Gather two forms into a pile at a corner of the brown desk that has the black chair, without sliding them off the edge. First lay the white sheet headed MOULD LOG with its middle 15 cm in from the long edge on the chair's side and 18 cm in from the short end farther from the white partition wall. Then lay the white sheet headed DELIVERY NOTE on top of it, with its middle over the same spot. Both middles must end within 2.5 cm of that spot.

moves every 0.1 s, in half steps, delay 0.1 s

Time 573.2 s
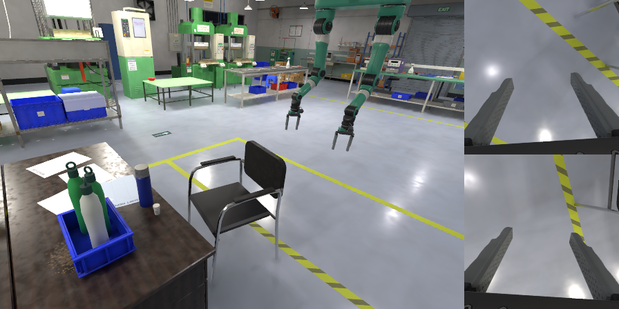C526 R621654694496600492404494471080e662549718 L680654603494600495400494508080e716550635

hold
R485492494498500504500 L500500500501472502500
R463480483496500511500 L500500500505428503500
R434462468492500519500 L500500500508388507500
R412446457489500524500 L500500500508370507500
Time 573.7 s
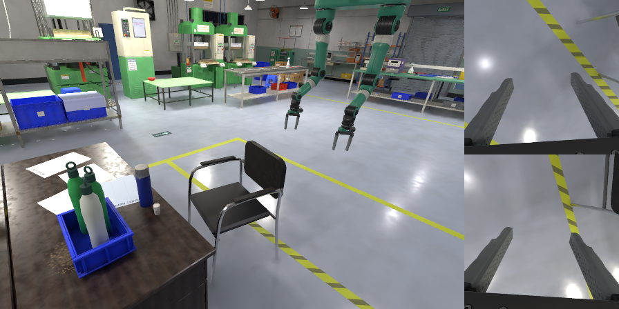C526 R616651692491599490405488472080e662549718 L680654603494600495404493474080e716550635

R400432455487500528500 L500500500508366507500
R397424454487498531500 L500500500508366507500
R400418455485498532500 L500500500509366508500
R404414457485500532500 L500500500509366508500
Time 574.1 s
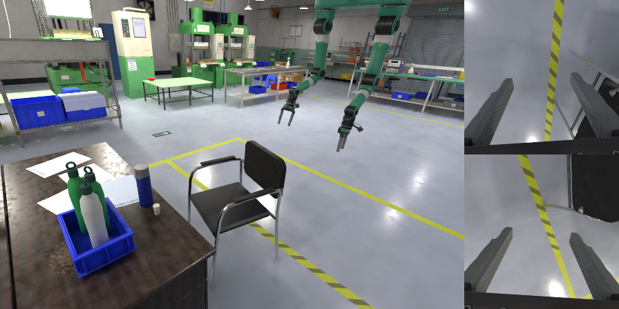C526 R599639684474595482409470473080e662550718 L680654603494600494453492412080e716550635

R408406458485500532500 L500500500509366508500
R412402460487500531500 L500500500508366507500
R418396461487500531500 L496500501509386511500
R423392464485500532500 L487500500508420517500
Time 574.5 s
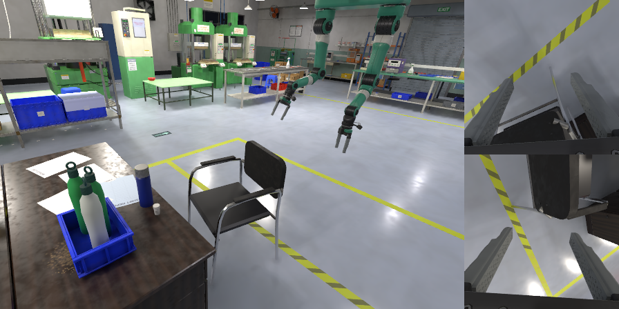C526 R583622677457586475416451476080e662550718 L680654603493600494529497405080e716550635

R428388468486500534500 L480498501506448523500
R433386471486500534500 L476496499504462527500
R438380473488500533500 L476494499502462529500
R444376475487500531500 L476492496502462529500
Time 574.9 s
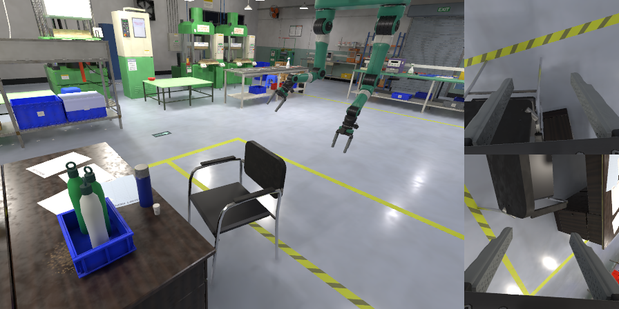C526 R571602671441574468428434481080e662550718 L676654603480598494556506417080e718550637

R451374477485500532500 L479488496502462529500
R457372481485500532500 L479484493502462529500
R462370484485500532500 L482482494502462529500
R467368488487500531500 L481480489502462529500
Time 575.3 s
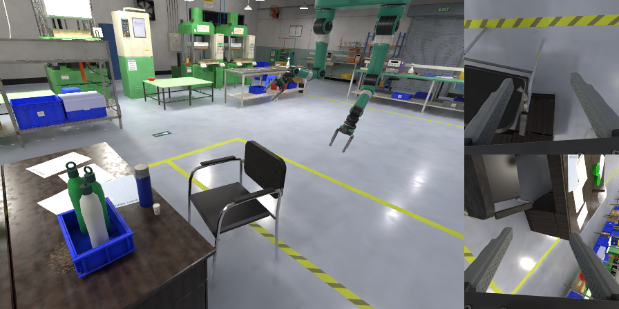C526 R563579668428558462442420487080e662550718 L672651602466593489571518432080e722550641

R475366492485500532500 L483478488504462527500
R482364494485500532500 L486476486504462527500
R489364496485500532500 L489474486504462527500
R494364499485502532500 L490472485504460527500
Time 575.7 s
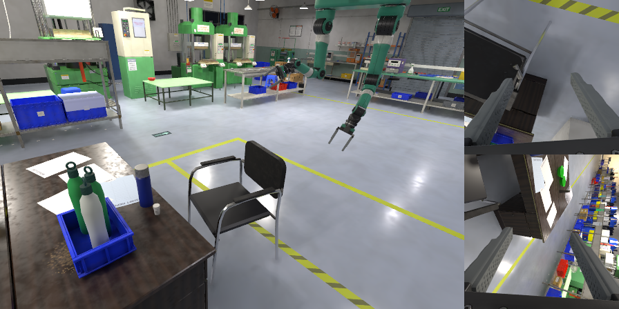C526 R559555666419540458458409495080e662550718 L670648600454587481581532451080e724550645

R500372503487502531500 L492468483504460527500
R504386505488500527500 L495466481503460526500
R505418503492500519500 L497464480503462526500
R502456503496500511500 L500462477503460526500
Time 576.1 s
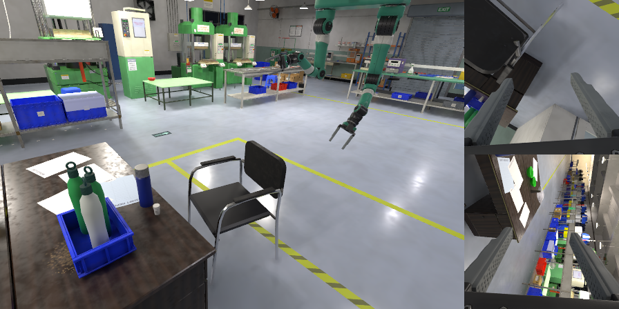C526 R560535667413524456473404502080e661550718 L669642596447579471584546472080e727549649

L501462476504460527500
R500498500 L503460475504460527500
L506458472502462529500
L509458473501462527500
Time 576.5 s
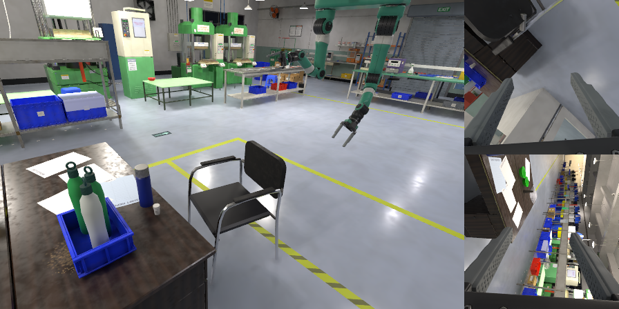C526 R560533667413522456475403503080e661550718 L669635592443571459579560493080e730548653

L512456470503460526500
L512456470504460527500
L515452468504460527500
L517452466504462527500
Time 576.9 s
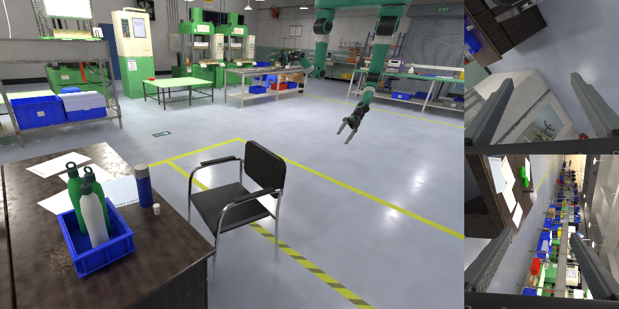C526 R560533667413522456475403502080e661550718 L672627587443563447568572513080e732547657

L521452465504462527500
L521452463502462529500
L524452463502460529500
L526450462502460529500
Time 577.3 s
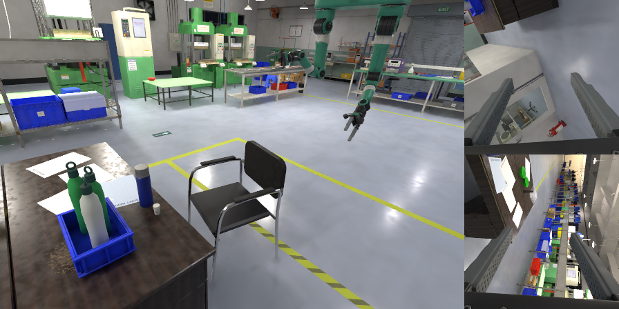C526 R560533667413522456475403502080e661550718 L676619580447555435550582529080e733546660

L527452463502462529500
L528450462502462529500
L530450461502462529500
L532450459502462529500
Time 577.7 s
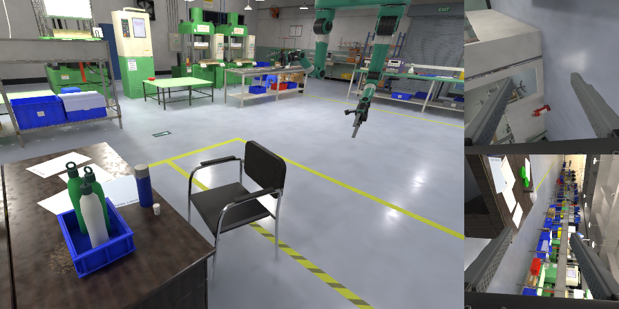C526 R560533667413522456475403502080e661550718 L681611574455548425527588539080e735545663

L534452460504462527500
L534452460504462527500
L534452460504462527500
L534454460502462529500
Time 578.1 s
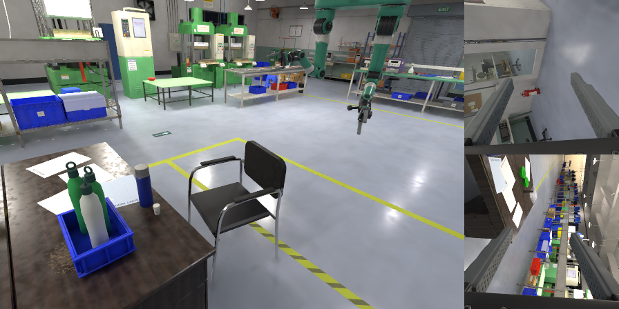C526 R560533667413522456475403502080e661550718 L687603567465543417502589545080e735545664

L528464468502470522500
L518478481500482513500
hold
hold
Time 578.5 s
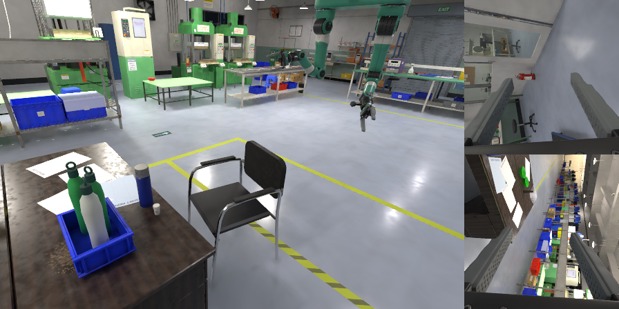C526 R560533667413522456475403502080e661550718 L690599563473540413487588545080e735545664

L499498498500500500500
hold
hold
L500500500
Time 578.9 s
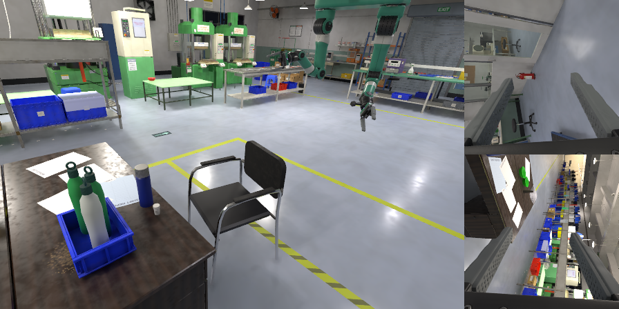C526 R560533667413522456475403502080e661550718 L690598563473540413487588545080e735545663

hold
L508492491501492507500
L519478479502480516500
L531466468503468526500
L535460464502464529500
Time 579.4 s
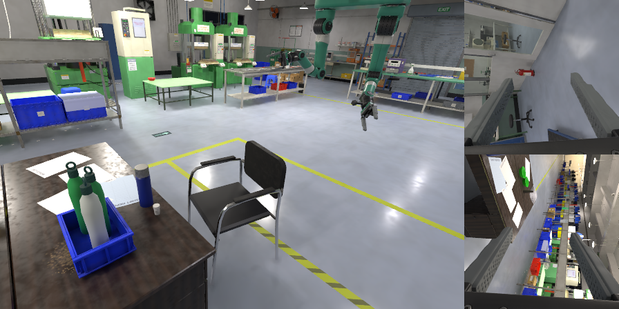C526 R560533667413522456475403502080e661550718 L693596560478539411476586544080e735545663

L537460463504462530500
L536460461504464530500
L536462461504464530500
L537462463504464530500
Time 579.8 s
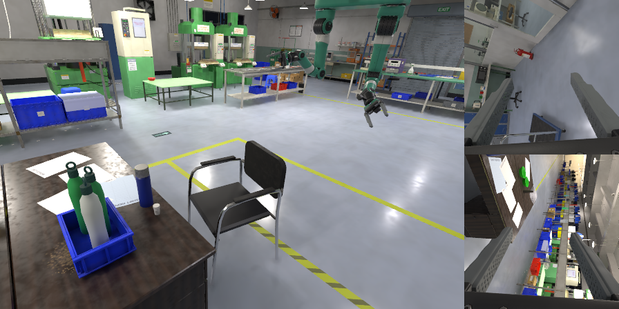C526 R560533667413522456475403502080e661550718 L699589554491538408451579538080e733546662

L535462464504462530500
L535462464504462530500
L533462464504464530500
L533462464504464530500
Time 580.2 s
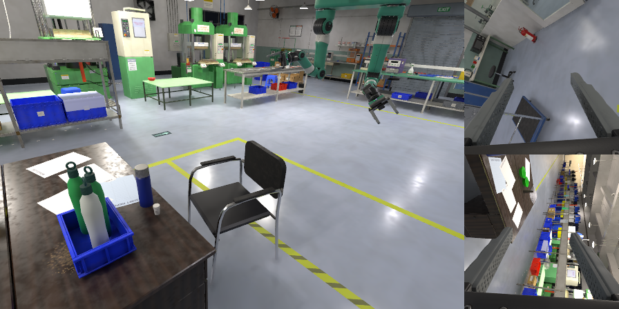C526 R560533667413522456475403502080e661550718 L705582548504540409430567526080e730547658

L531462465505464532500
L531460465505464532500
L532460467505464532500
L532458467504464530500
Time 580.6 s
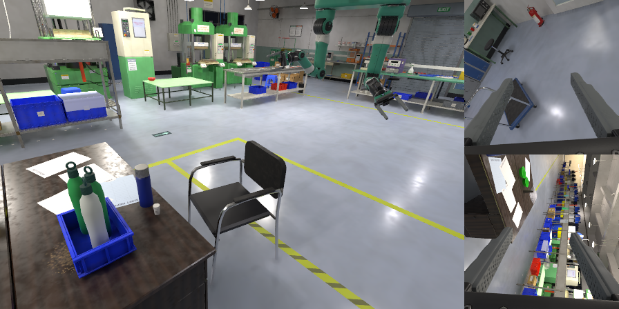C526 R560533667413522456475403502080e661550718 L711575542515545412415551511080e726549652

L532456467504464530500
L532452467504464530500
L533450468504464530500
L535446470504464530500
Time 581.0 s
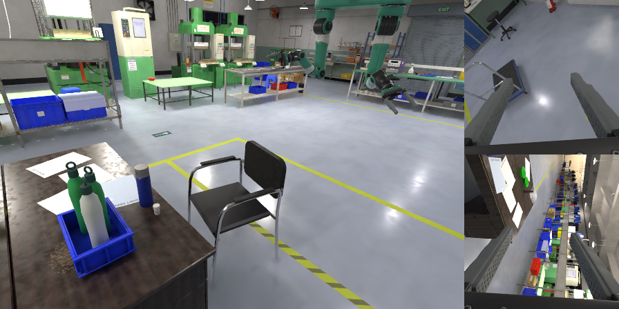C526 R560533667413522456475403502080e661550718 L716567536525550417406534492080e722550642

L539444472504464530500
L540440473504464530500
L542436476502462532500
L544434478502462532500
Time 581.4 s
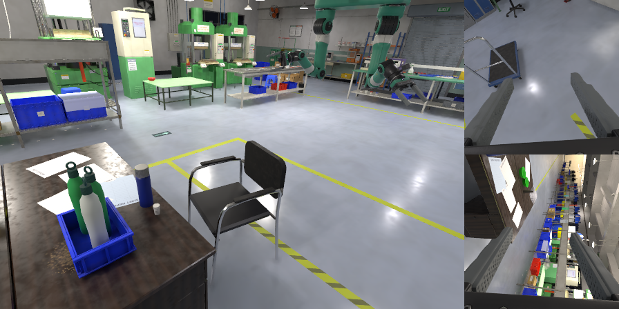C526 R560533667413522456475403502080e661550718 L723557531532557425405516472080e717549629

L543434483502464529500
L543436486503468526500
L532450492502476519500
L520470497500486510500
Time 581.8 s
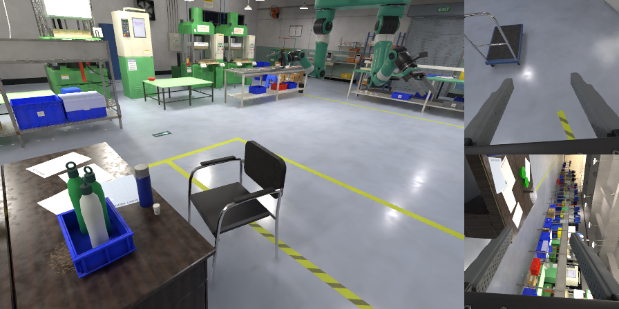C526 R560533667413522456475403503080e661550718 L731546528536564432411501454080e716546615

L506490501
hold
hold
hold
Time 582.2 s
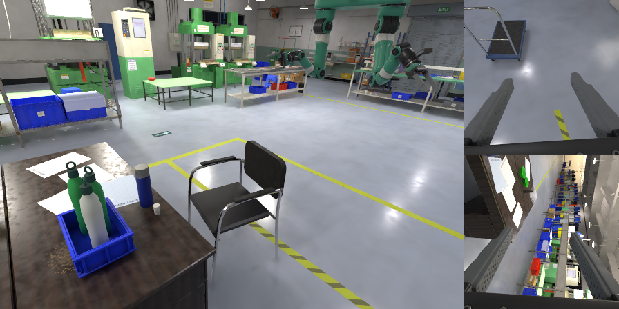C526 R560533667413522456475403502080e661550718 L731545529537564433412500452080e716545613

B501501499
B503502497
B507504494
B510505491
B514507487
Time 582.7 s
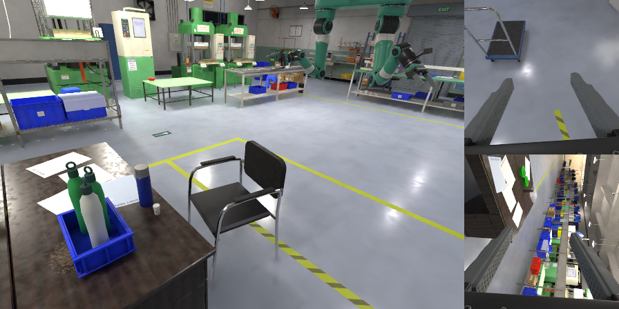C526 R559533666412522457475403503080e661550715 L729545526536564432412500453080e714545610

B517509484
B521512481
B524514478
B527515474
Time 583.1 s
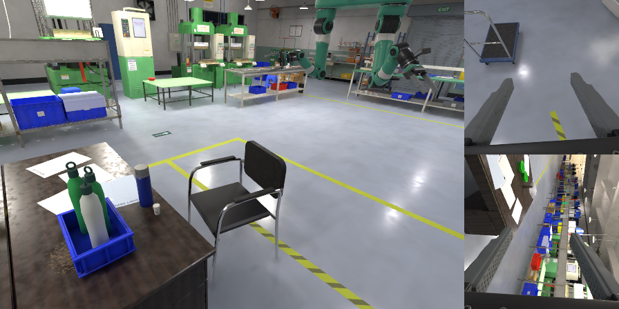C526 R556533665411522461475403504080e660550708 L719545517533564431410500457080e707545601

B531516471
B534518469
B537520466
B540522463
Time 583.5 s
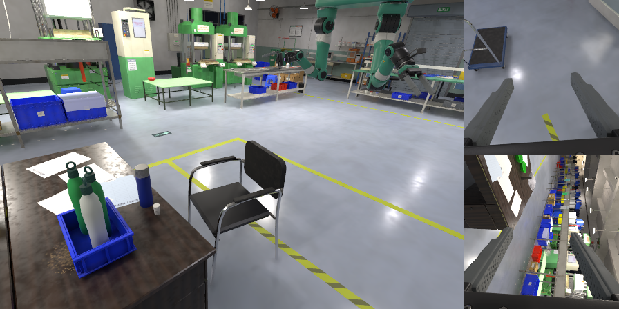C526 R551533662408521468475403506080e658550696 L701545501527564428407500465080e695545585

B543523460
B546524458
B549525455
B552526453
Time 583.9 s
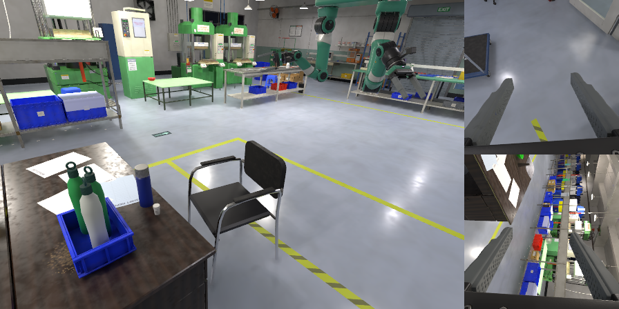C526 R543533659405522479476403509080e653550680 L674545482519564426403500475080e677545565

B554528450
B556529448
B559530446
B561531445
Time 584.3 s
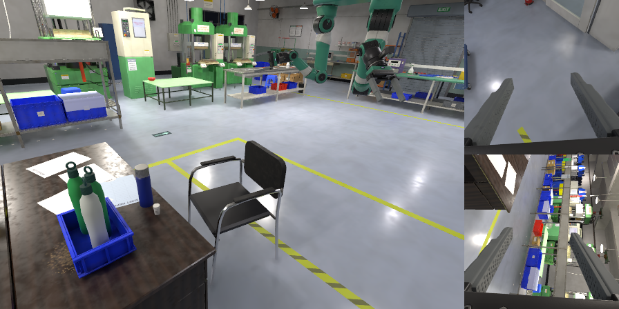C526 R532533657403522493478403512080e644550662 L637545463508564424401500489080e651545545

B563532443
B565533441
L500500500 B567533439
B568534438
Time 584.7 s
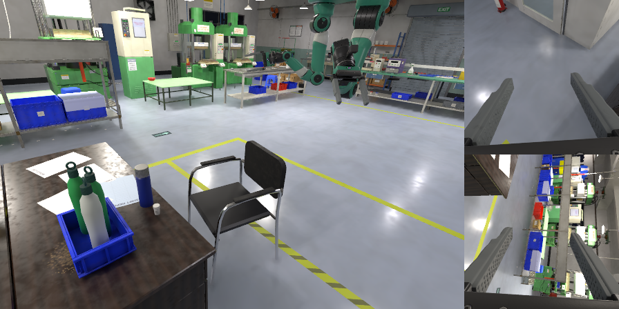C526 R520533655403522509480403515080e630550642 L591545447496564423400500506080e618545525

B569534437
B570535436
B571536435
B572536434
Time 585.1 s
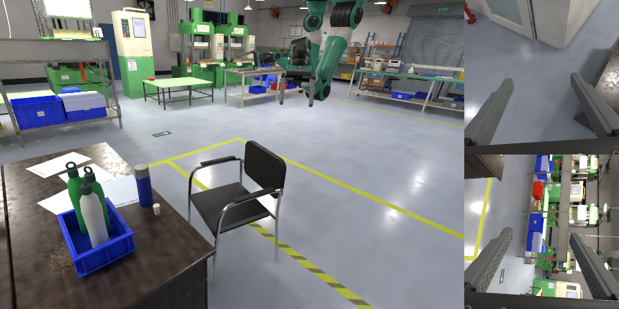C526 R506533657406522526483403519080e613550624 L540545439482564425403500523080e580545511

B573536434
B574536433
B574537433
B574537433
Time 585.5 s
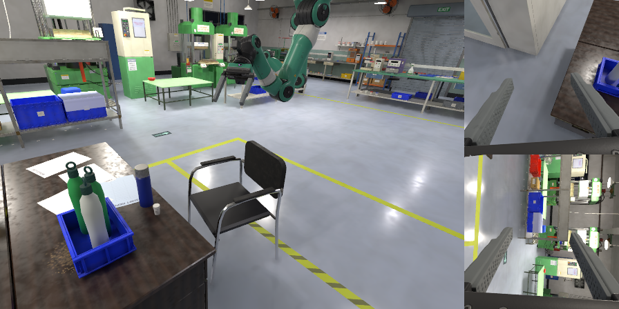C526 R492533661412522543487403522080e591550609 L485545441469564430409500541080e537545504

B573536433
B573536433
B573536433
B573536434
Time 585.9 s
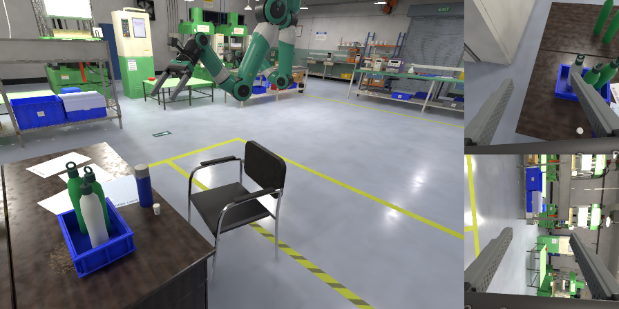C526 R480533667422522559491403524080e566550598 L431545453456564437418500557080e494545505

B572536435
B570535436
B569535437
B568534438
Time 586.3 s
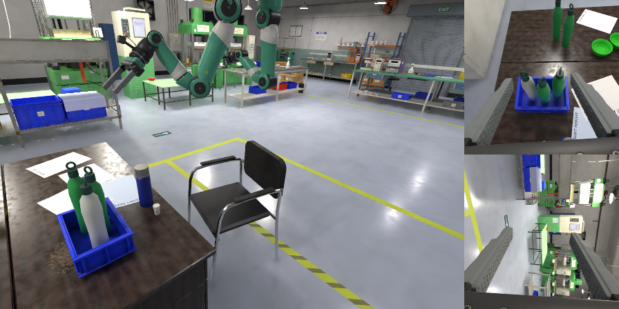C526 R468533676434522572496403525080e541550591 L381545474445564446430500571080e454545513

B567534439
B565533441
B563532442
B561531444
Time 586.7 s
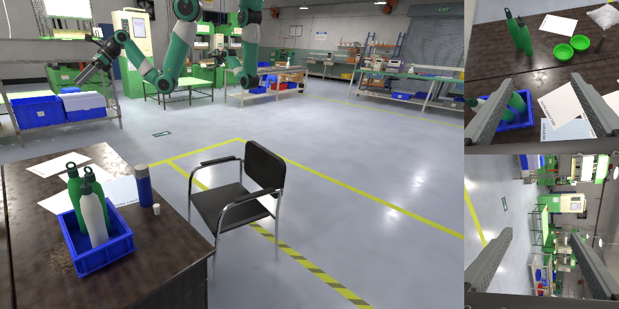C526 R459533685447522582500403525080e517550590 L339545501437564456443500582080e418545527

B559530446
B557529448
B555528450
B552527452
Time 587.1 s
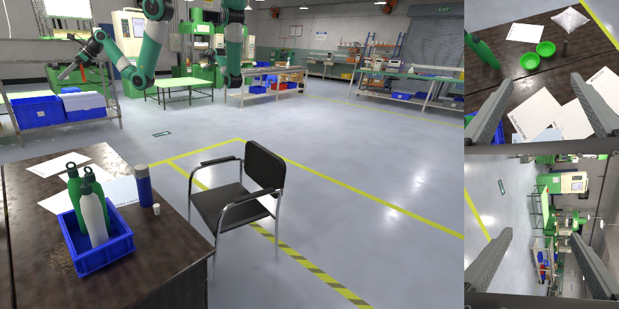C526 R453533695460522589504403525080e496550592 L306545531431564466456500590080e389545545

B549526455
B547524457
B544523460
B541521462
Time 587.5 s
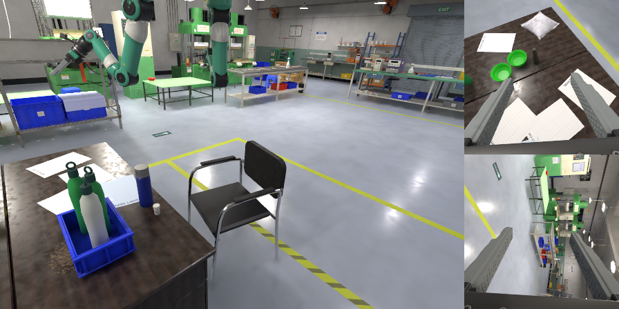C526 R449533704472522593507403524080e479550596 L283545560427564475468500595080e367545563

B537520465
B534519468
B531517471
B528515474
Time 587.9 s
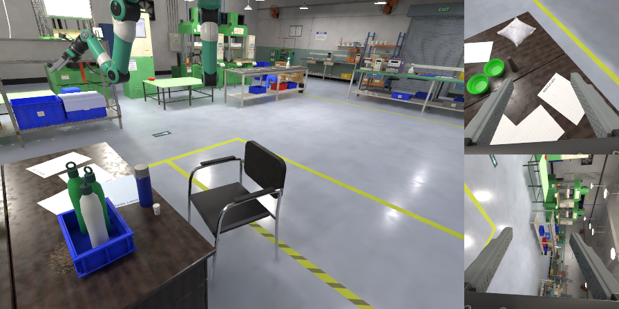C526 R447533711481522596509403524080e467550600 L267545583425564482477500597080e352545577

B525513477
B521512480
B518510484
B514508487
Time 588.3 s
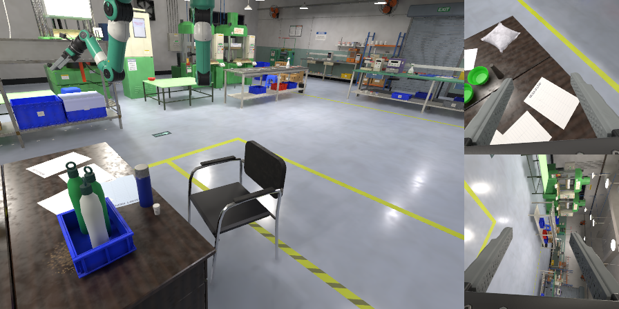C526 R446533716487521597511403523080e460550604 L259545600424564487483500599080e343545587

B511506490
B508504493
B504502496
hold
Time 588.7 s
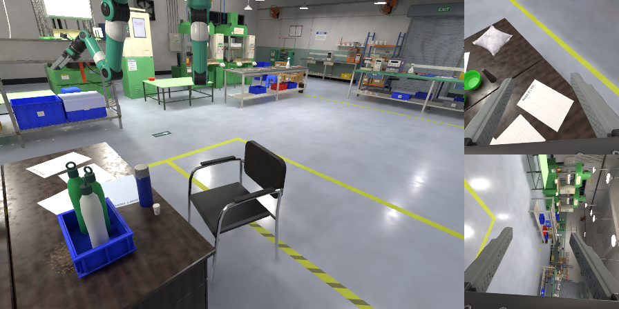C526 R445533718490522597511403523080e457550605 L255545607424564489486500599080e340545592

hold
hold
hold
R500502500 L500502500
R500506500e500506500 L500506500e500506500
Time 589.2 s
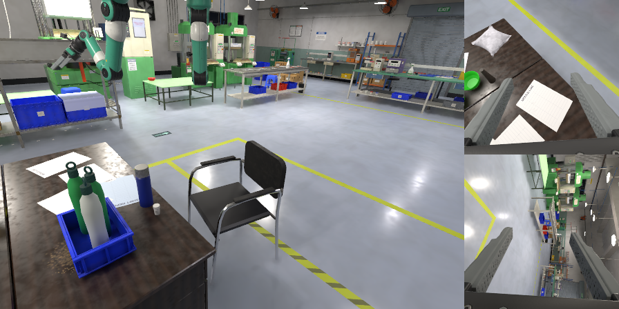C526 R445533718490522597511403523080e457550605 L255545607424564489486500599080e340545591

R500514500e500514500 L500514500e500514500
R500522500e500524500 L500522500e498524501
R500530500e500532500 L500530500e498532501
R500538500e500540500 L500538500e498538501
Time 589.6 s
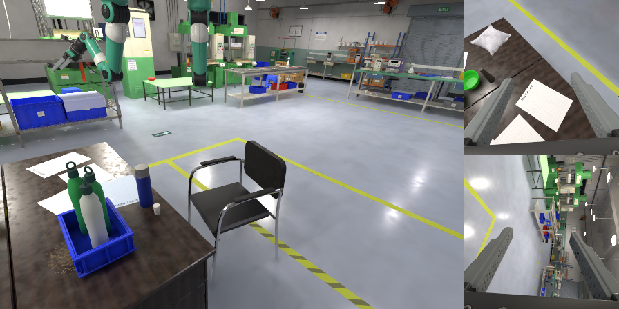C526 R445537718490522597511403523080e457553605 L255548607424564489486500599080e340549591

R500546500e500546500 L500546500e500546500
R500552500e500550500 L500552500e502550499
R500558500e499552496 L500560500e505554496
R500562500e501552494 L500562500e506554495
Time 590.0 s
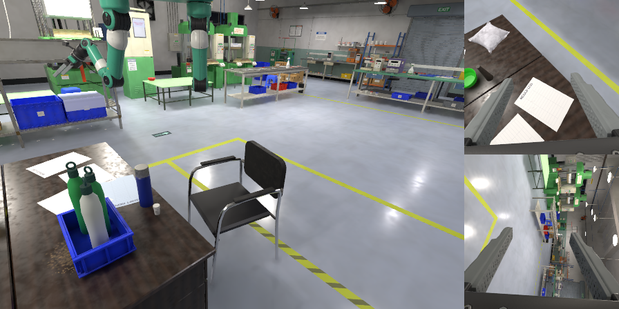C526 R445545718490522597511403523080e457561605 L255557607424564489486500599080e340557591

R500562500e501552494 L500560500e505554496
R500556500e500552497 L500554500e502552499
R500550500e500552500 L500550500e500552500
R500548500e500552503 L500550500e498550501
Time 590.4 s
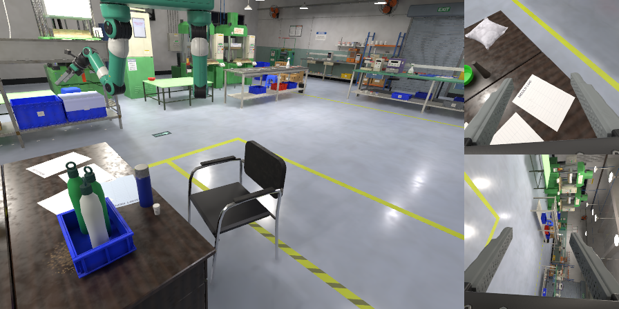C526 R445556718490522597511403523080e457570604 L255567607424564489486500599080e341566591

R500550500e500552500 L500550500e500552500
R500552500e500552500 L500552500e500552500
R500554500e500552500 L500554500e502552499
R500552500e500552500 L500552500e500552500
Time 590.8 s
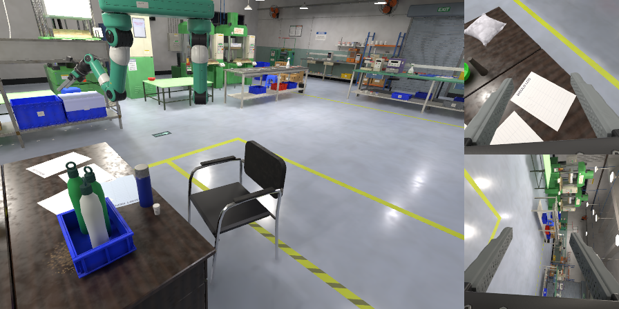C526 R445565718490522597511403523080e457579604 L255576607424564489486500599080e341575591

R500552500e500552500 L500554500e500552500
R500550500e500552500 L500550500e500552500
R500550500e500552500 L500550500e500552500
R500548500e500552503 L500548500e498550501
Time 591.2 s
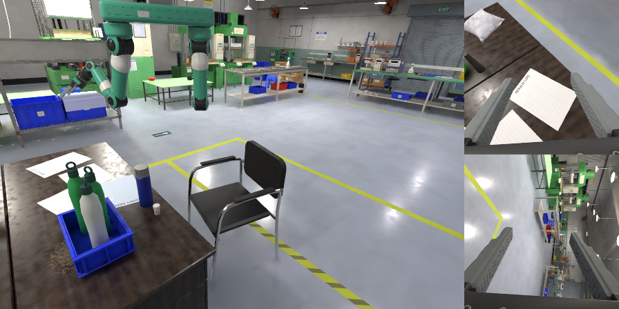C526 R445574718490522597511403523080e457588604 L255585607424564489486500599080e341585591

R500552500e500552500 L500552500e500552500
R500552500e500552500 L500552500e500552500
R500552500e500552500 L500552500e500552500
R500554500e500552500 L500554500e500552500
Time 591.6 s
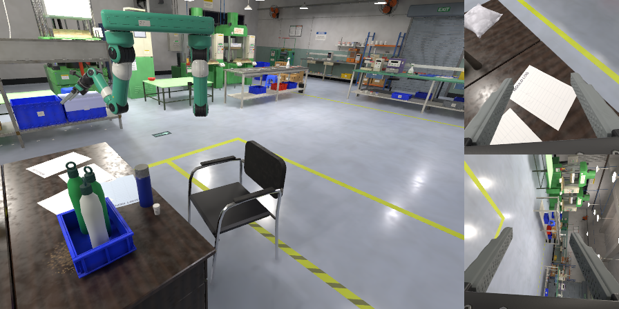C526 R445583718490522597511403523080e457597604 L255594607424564489486500599080e341594591

R500552500e500552500 L500552500e500552500
R500552500e500552500 L500552500e500552500
R500548500e500552503 L500548500e498550501
R500552500e500552500 L500552500e500552500
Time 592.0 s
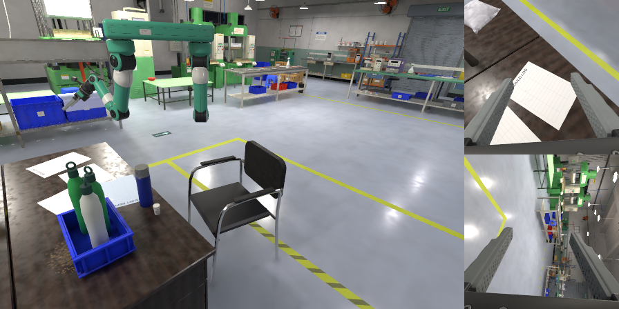C526 R445592718490522597511403523080e457607604 L255603607424564489486500599080e341603591

R500550500e500552500 L500550500e498552501
R500554500e500552500 L500554500e500552500
R500552500e500552500 L500552500e500552500
R500552500e500552500 L500552500e500552500
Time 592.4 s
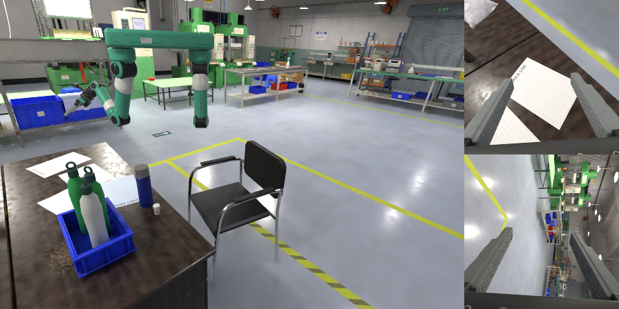C526 R445601718490522597511403523080e457616604 L255613607424564489486500599080e341612591

R500550500e500552500 L500550500e500552500
R500550500e500552500 L500550500e500550500
R500550500e500550500 L500550500e500550500
R500552500e500550500 L500552500e500550500
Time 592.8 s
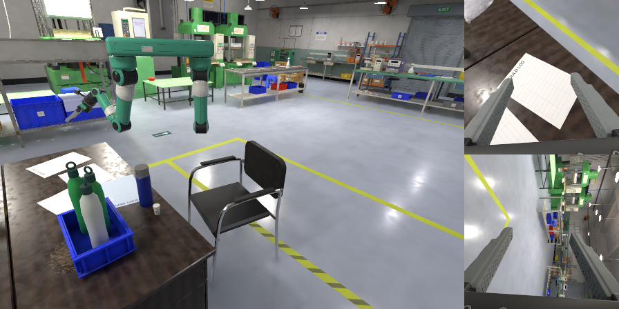C526 R445610718490521597511403523080e457625604 L255621607424564489486500599080e341621591

R500550500e500550500 L500550500e500550500
R500550500e500550500 L500550500e500550500
R500550500e500550500 L500550500e500550500
R500552500e500550500 L500552500e500550500
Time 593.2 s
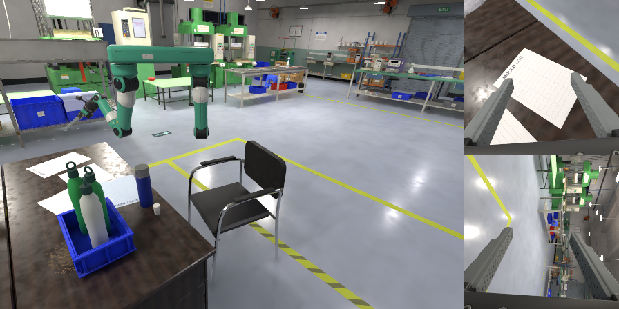C526 R445619718490521597511403523080e457633604 L255630607424564489486500599080e341630591

R500550500e500552500 L500550500e500550500
R500550500e498552501 L500548500e498550501
R500546500e500552503 L500546500e497550502
R500542500e499552506 L500542500e495550504
